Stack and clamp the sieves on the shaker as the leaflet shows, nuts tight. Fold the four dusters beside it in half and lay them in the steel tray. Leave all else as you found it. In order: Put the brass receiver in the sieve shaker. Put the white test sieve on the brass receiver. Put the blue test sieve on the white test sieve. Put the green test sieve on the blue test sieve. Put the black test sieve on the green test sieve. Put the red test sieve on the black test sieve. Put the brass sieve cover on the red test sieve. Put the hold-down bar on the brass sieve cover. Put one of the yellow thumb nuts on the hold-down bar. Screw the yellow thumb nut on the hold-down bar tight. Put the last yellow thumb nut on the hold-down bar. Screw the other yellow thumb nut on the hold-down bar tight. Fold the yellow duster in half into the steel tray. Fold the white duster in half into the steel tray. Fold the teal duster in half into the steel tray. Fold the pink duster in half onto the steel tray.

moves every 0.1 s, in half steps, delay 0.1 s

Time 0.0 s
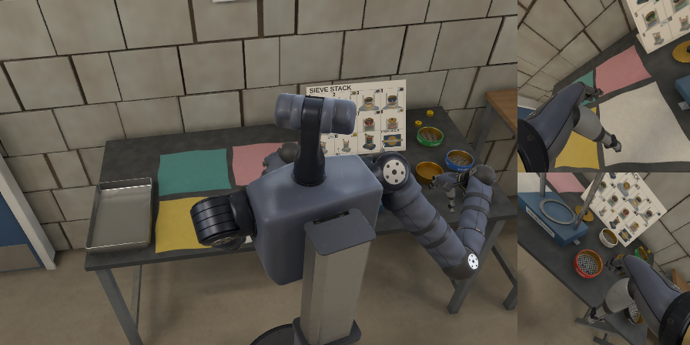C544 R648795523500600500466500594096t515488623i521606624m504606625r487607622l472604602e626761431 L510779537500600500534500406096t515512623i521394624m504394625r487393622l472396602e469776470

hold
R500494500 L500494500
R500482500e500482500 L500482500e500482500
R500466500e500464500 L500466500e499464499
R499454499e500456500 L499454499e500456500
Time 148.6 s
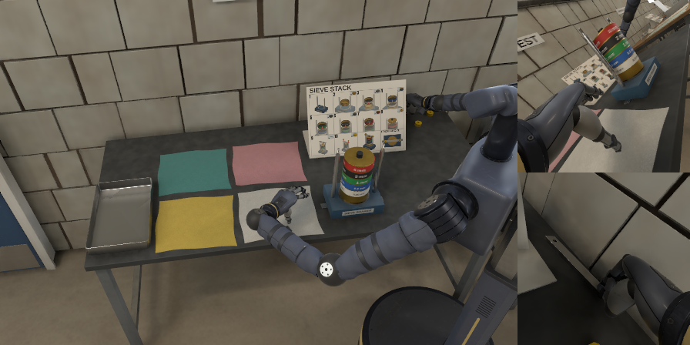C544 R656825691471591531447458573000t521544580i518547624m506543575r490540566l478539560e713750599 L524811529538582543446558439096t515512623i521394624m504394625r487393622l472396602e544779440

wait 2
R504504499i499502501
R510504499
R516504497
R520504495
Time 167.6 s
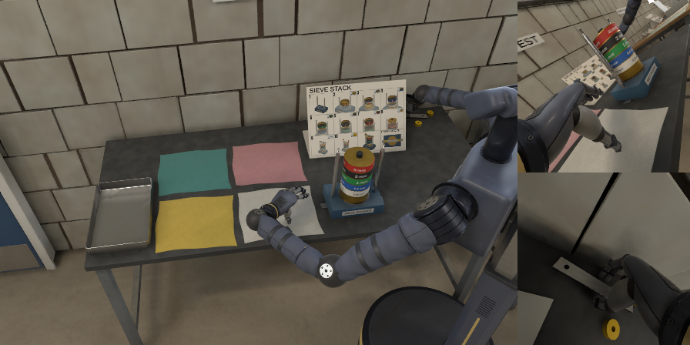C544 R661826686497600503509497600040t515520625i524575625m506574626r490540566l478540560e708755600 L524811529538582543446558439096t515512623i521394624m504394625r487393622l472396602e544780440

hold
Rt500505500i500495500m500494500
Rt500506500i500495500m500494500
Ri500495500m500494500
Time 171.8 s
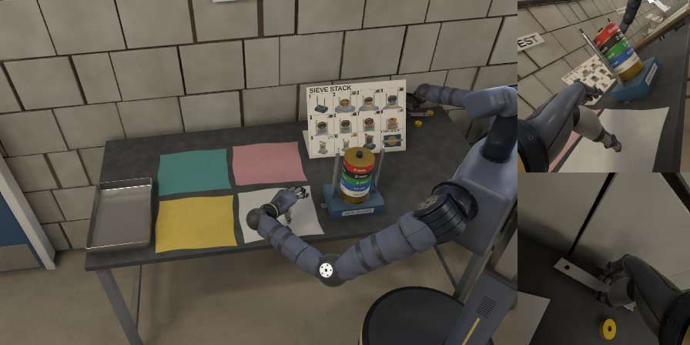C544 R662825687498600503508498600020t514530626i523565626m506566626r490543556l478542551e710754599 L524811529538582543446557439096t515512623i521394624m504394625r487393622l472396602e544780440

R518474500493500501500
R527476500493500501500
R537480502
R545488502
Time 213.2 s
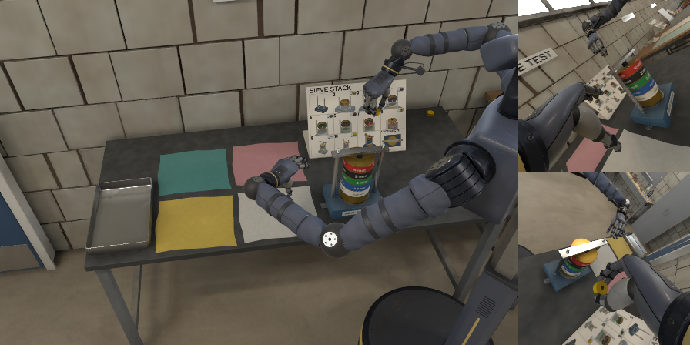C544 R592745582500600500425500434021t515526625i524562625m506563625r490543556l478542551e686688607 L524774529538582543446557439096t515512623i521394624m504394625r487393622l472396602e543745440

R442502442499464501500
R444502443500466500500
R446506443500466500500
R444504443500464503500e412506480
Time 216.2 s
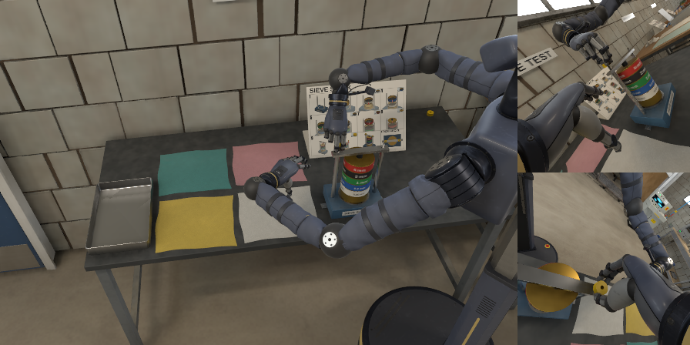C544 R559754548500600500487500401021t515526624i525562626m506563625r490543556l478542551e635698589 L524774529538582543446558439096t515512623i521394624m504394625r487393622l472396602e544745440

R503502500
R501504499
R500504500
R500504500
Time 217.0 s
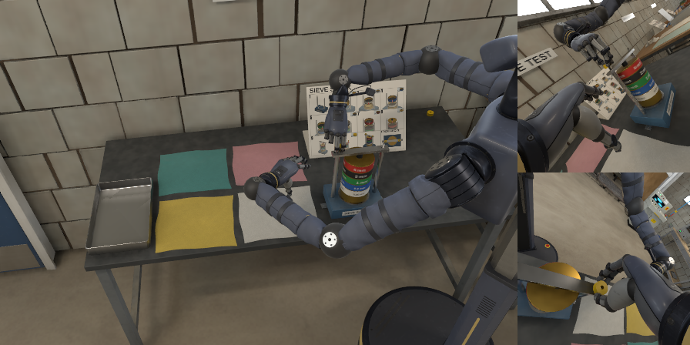C544 R559755548500600500487500401021t515526624i525562626m506563625r490543556l478542551e635699590 L524774529538582543446558439096t515512623i521394624m504394625r487393622l472396602e544745440

R500500500
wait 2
R500502500
R500504500
R500504500
R500504500
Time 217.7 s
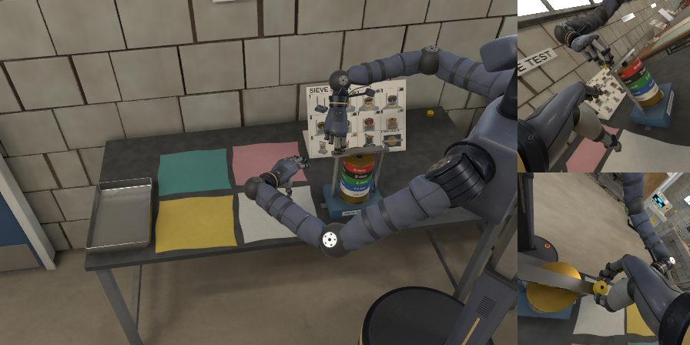C544 R559756548500600500487500401021t515526624i525562626m506563625r490543556l478542551e635699589 L524774529538582543446558439096t515512623i521394624m504394625r487393622l472396602e544745440

hold
hold
hold
R503500500
R501502501
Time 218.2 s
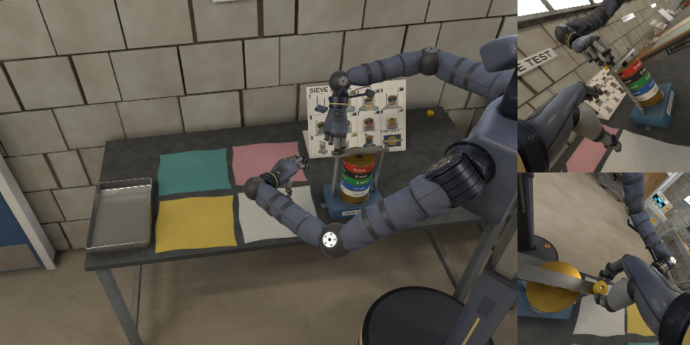C544 R559757548500600500487500401021t515526624i525562626m506563625r490543556l478542551e635699590 L524774529538582543446558439096t515512623i521394624m504394625r487393622l472396602e544745440

R500504500
R500504500
hold
hold
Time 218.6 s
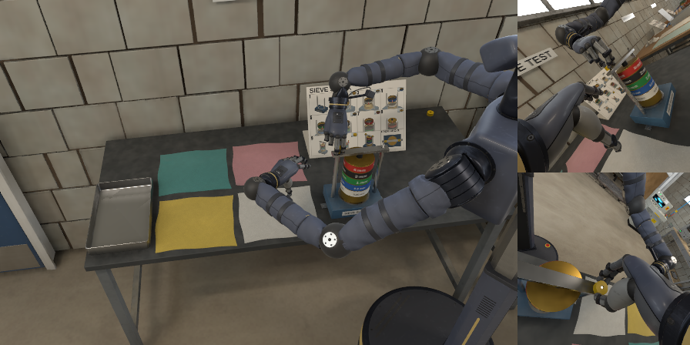C544 R559757548500600500487500401021t515526624i525562626m506563625r490543556l478542551e635700589 L524774529538582543446558439096t515512623i521394624m504394625r487393622l472396602e544745440

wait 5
R501500501
R501502501
R501504501
R501506501
hold
hold
R500504500500508500500i498493498
R500504500500516500500e511492509
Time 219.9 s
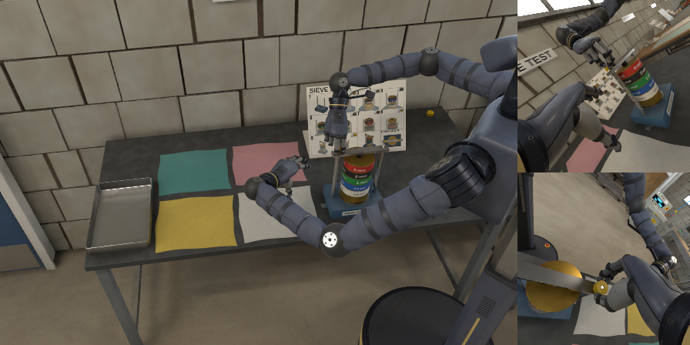C544 R559758548500600500486500401021t515526624i525561626m506563625r490543556l478542551e636700590 L524774529538582543446558439096t515512623i521394624m504394625r487393622l472396602e544745440

R501504501500524500500
R500504503500532500500
R500504503500536500500
R500504503500536500500
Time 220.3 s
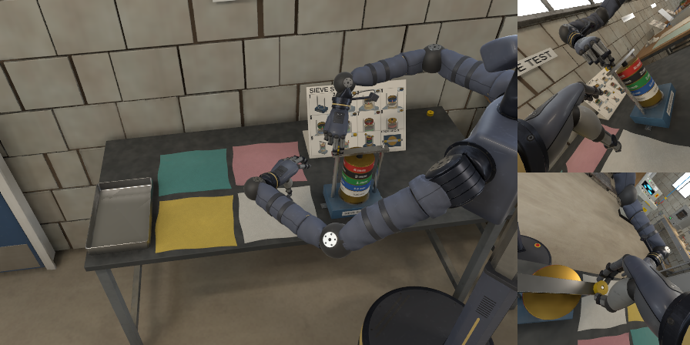C544 R559758548500600500470500405021t514526624i524561626m506563625r490543556l478542551e639699592 L524774529538582543446558439096t515512623i521394624m504394625r487393622l472396602e544745440

R500504503500536500500
R500504503500536500500e521476514
R503504503500536500500
R501504504500536500500
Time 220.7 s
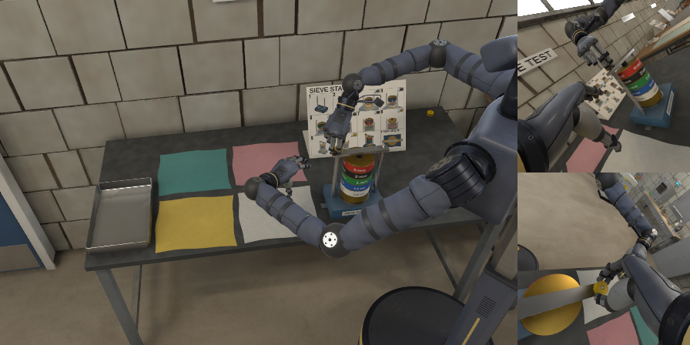C544 R559758548500600500442500418021t515527624i524561626m506564625r490543556l478542551e644694596 L524775529538582543446558439096t515512623i521394624m504394625r487393622l472396602e543745439

R501504504500536500500
R501504504500538500500
R501504504500536500500e500456497
R501504504501536499500
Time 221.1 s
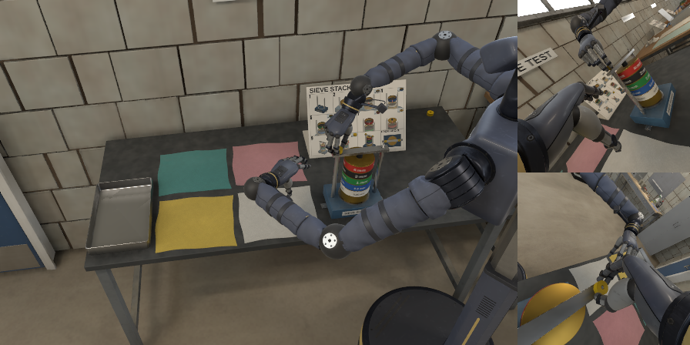C544 R559758548499600500424499434021t515527624i524562626m506564625r490543556l478542551e646689597 L524774529538582543446558439096t515512623i521394624m504394625r487393622l472396602e543745439

R503504503501536499500
R504504504500536500500
R504504504500536500500
R504504504499536499500
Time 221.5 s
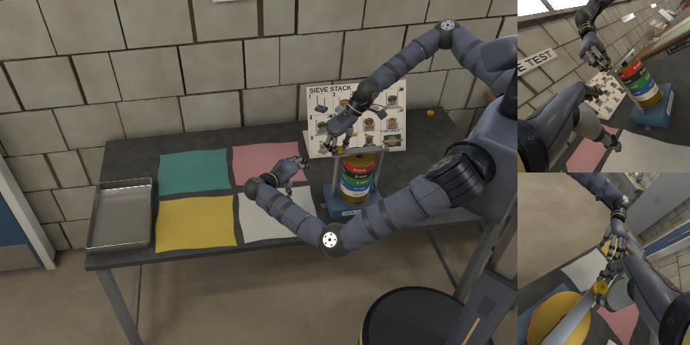C544 R559758548499600500408499460021t515527624i524562626m506564625r490543556l478542551e644675594 L524774529538582543446558439096t515512623i521394624m504394625r487393622l472396602e544745440

R504504504500536497500e491474487
R505504503501536499500
R505504503501536499500
R505504503500536500500
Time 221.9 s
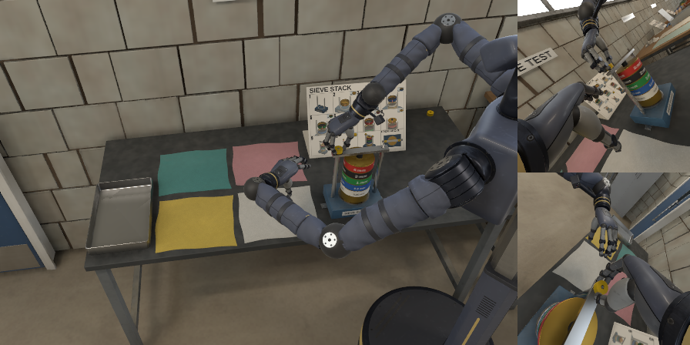C544 R559758548500600500401500486021t515527624i524562626m506564625r490543556l478542551e643673592 L524774529538582543446558439096t515512623i521394624m504394625r487393622l472396602e544745440

R505504503500536500500
R505504503501538499500
R505504503501538499500e485504492
R505504503500536500500
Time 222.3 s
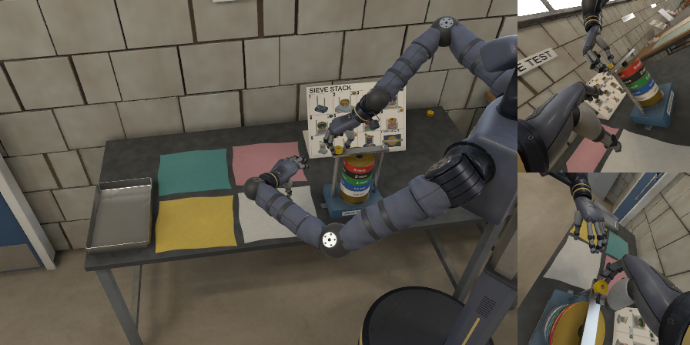C544 R559758548499600500401499513021t515527624i524562626m506564625r490543556l478542551e641675591 L524774529538582543446558439096t515512623i521394624m504394625r487393622l472396602e544744440

R505504503500536500500
R505504503501536499500
R505504503500536497500i498491497m500491498e477500483
R505504503500536497500
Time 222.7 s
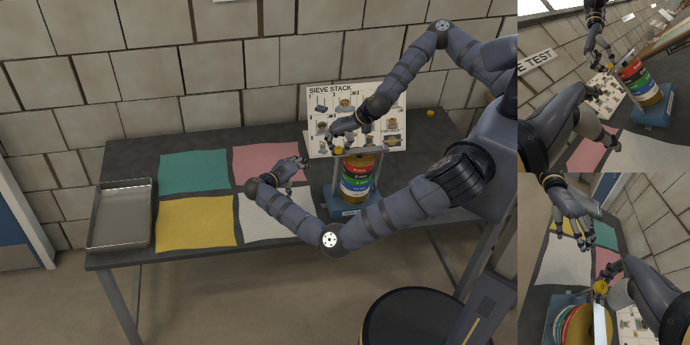C544 R559758549499600500408499539021t515527624i525563626m506564625r490543556l478542551e637676589 L524774529538582543446558439096t515512623i521394624m504394625r487393622l472396602e544744440

R507504502501536499500
R507504502501536499500
R507504502500536497500
R507504502499536499500e477504480
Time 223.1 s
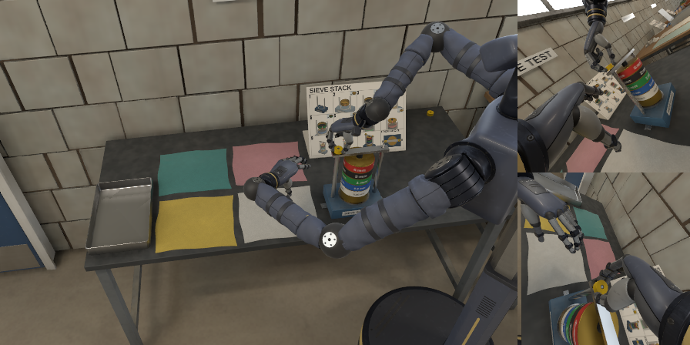C544 R559758549499600500422499562021t516527624i525562626m506564625r490543556l478542551e632677585 L524775529538582543446558439096t515512623i521394624m504394625r487393622l472396602e544744440

R507504502500536500500
R508504500501536499500
R508504500500530497500
R508504500500520497500t499512497
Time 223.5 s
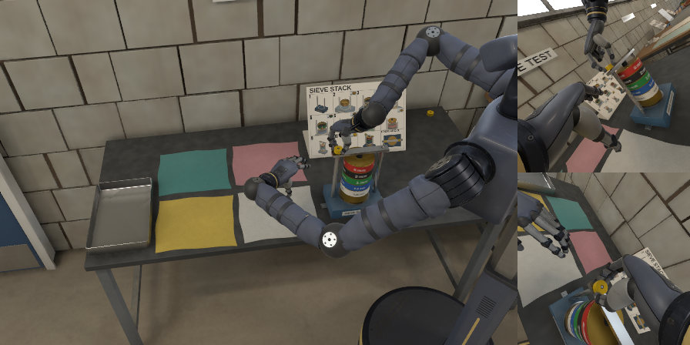C544 R559758549499600501441499580021t516527624i525563626m506564626r490543556l478542551e627678581 L524775529538582543446558439096t515512623i521394624m504394625r487393622l472396602e544744440

R508504500499512499500
hold
hold
Rt499509498i498493498m500494498
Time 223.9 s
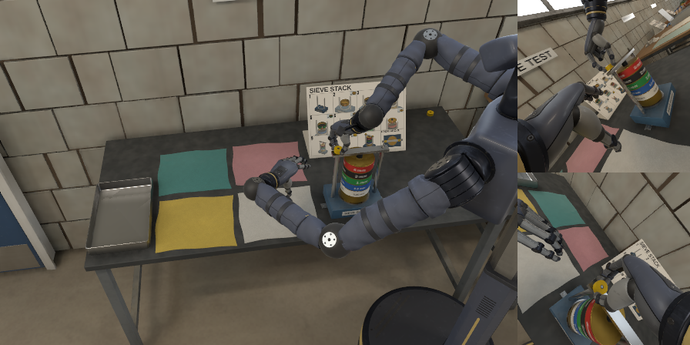C544 R559758549499600500447499585021t516527624i525562626m506564625r490543556l478542551e627679580 L524775529538582543446558439096t515512623i521394624m504394625r487393622l472396602e544744440

Rt499503499i499498499m500498499
Rt500499500i500501500m500501500
Rt500498500i500502500m500502500
Rt500497500i500503500m500503500
Rt500496500i500503500m500504500
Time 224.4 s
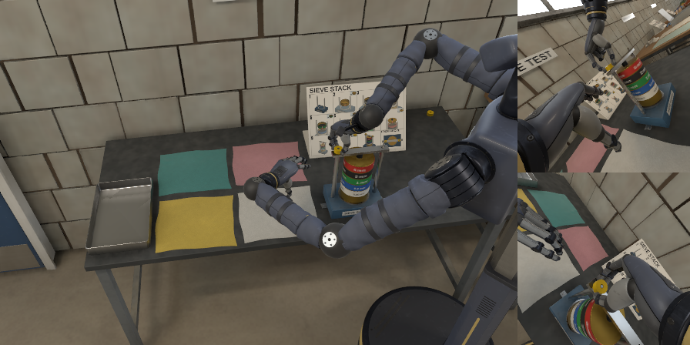C544 R560758549500600500447500585025t517525624i525566626m507566626r490543556l478542551e627679580 L524774529538582543446558439096t515512623i521394624m504394625r487393622l472396602e544744440

Rt499489500i500514499m500512500r500500503l500500503
Rt499492501i500515499r500499504l500499503
Ri499511499r500498507l501498506
Rt499499500i499502499r500499504l500499503
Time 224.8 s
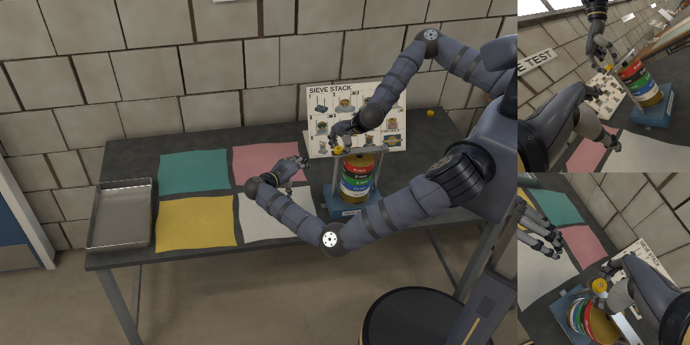C544 R560758549500600500447500585047t516516624i525580625m507577626r490542559l478541553e627679580 L524774529538582543446558439096t515512623i521394624m504394625r487393622l472396602e544744440

Ri499497500r500501504l501498503
R496500498r500500502l500499503
R493498495500498500500r500500502
R496498496500486500500
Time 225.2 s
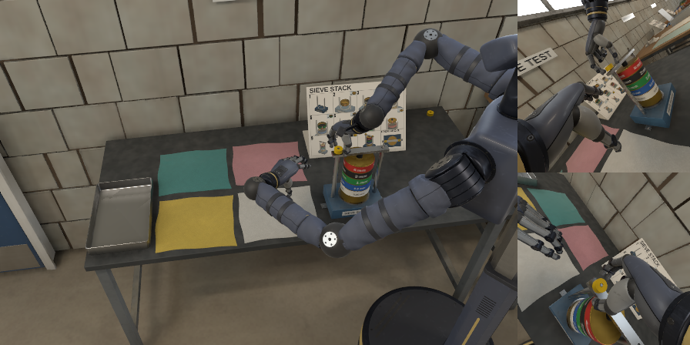C544 R560758549500600500446500584047t515516624i524578625m507578626r490541564l479539558e626679580 L524774529538582543446558439096t515512623i521394624m504394625r487393622l472396602e544744440

R499498499500474500500r500499501l500500501e515486511
R501500501500462500500r500499501
R501500501500450500500
R501500501500438500500r500500501
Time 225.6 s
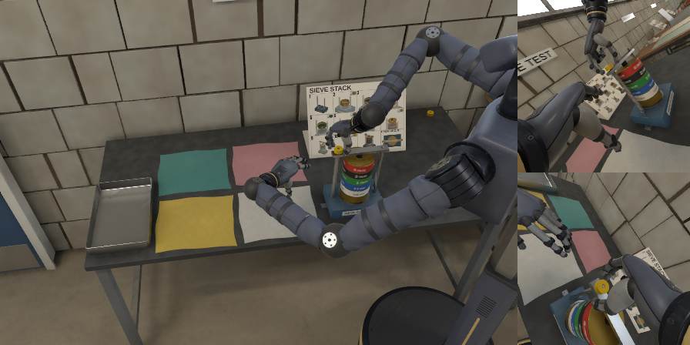C544 R559758548500600500428500570047t515516624i524578625m507578626r490540565l478539559e631677584 L524774529538582543446558439096t515512623i521394624m504394625r487393622l472396602e543745439

R501498501499430501500e546492536
R501498501499428501500
R501500501500428500500e540490526
R500502500500428500500
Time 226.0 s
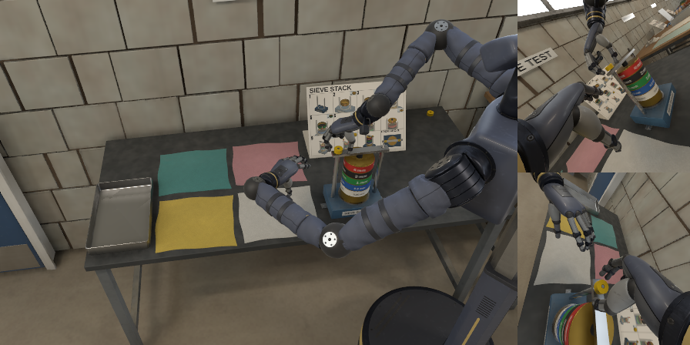C544 R559758548500600500403500524047t515516624i524578625m507578626r490540566l478539559e640675591 L524774529538582543446558439096t515512623i521394624m504394625r487393622l472396602e544745440

R500500500499428501500e518478505
R500500500497438500500e507464493
R500498500499450501500
R497498500500456500500
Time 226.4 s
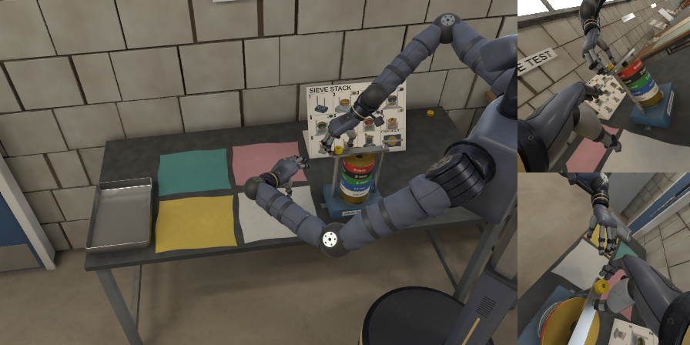C544 R559758548500600500403500474047t515516624i524578625m507578626r490540566l478539559e642670591 L524774529538582543446558439096t515512623i521394624m504394625r487393622l472396602e544745440

R499498501500452500500e518564529
R501500501500448500500e522602537
R503502506500444500500e513604523
R500500503500436500500
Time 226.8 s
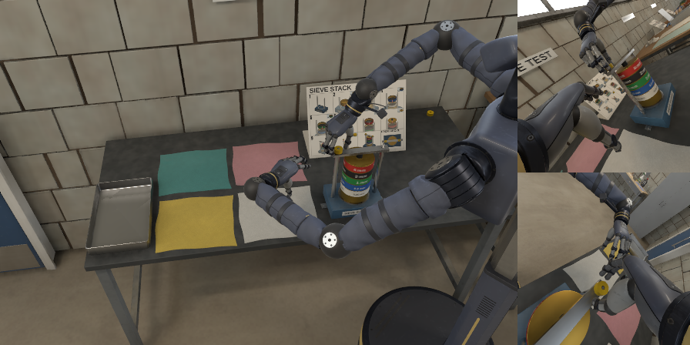C544 R559758548500600500419501441047t515516624i524578625m507578626r490540566l478539559e646688597 L524774529538582543446557439096t515512623i521394624m504394625r487393622l472396602e544745440

R499500499499430501500
R499500496499426501500
R500500497500428500500
R500500500501438501500e456514469
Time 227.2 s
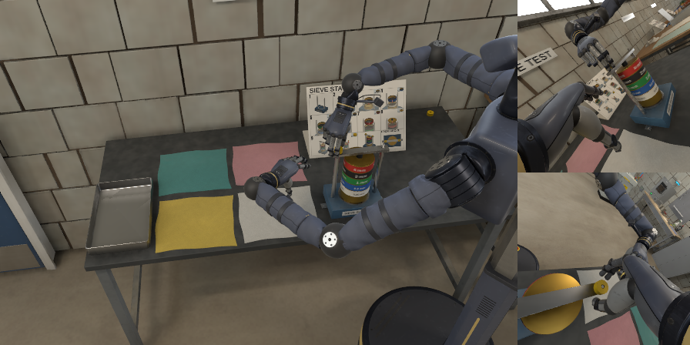C544 R559758548500600499461499408047t515516624i524578625m507578626r490540566l478539559e639700593 L524774529538582543446558439096t515512623i521394624m504394625r487393622l472396602e544745439

R501500501501450501500
R501500501500466500500
R500500500500480500500
R500500500500490500500
